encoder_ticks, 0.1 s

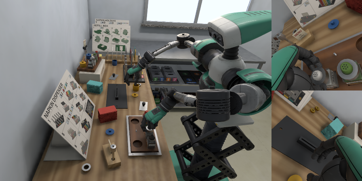R joints 90 85 -94 123 54 -53 51, 479 -318 111, 0 0 -100, 100 -1 0, 30, tips 15 24 124, 24 69 126, 6 69 125, -10 40 66, -22 39 59. L joints 115 34 -126 131 49 -78 122, 410 92 81, -1 1 -100, -96 -27 0, 32, tips 15 -23 124, 24 -70 126, 7 -70 125, -10 -40 59, -21 -39 53. Torso joints 238. Base. Camera 587 791 751, -11 -84 -53, -99 8 7
3067,3014,974,3442,2668,1446,2625,30,15,24,124,24,69,126,6,69,125,-10,40,66,-22,39,59,3356,2436,619,3539,2608,1155,3434,32,15,-23,124,24,-70,126,7,-70,125,-10,-40,59,-21,-39,53,238,0,0,2048

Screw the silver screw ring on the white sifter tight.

3042,3015,1005,3444,2670,1441,2623,30,15,24,124,24,69,126,6,69,125,-10,40,66,-21,39,59,3355,2585,601,3581,2500,1359,3111,17,17,-42,120,23,-60,123,6,-62,123,-10,-41,57,-21,-39,52,237,0,0,2048
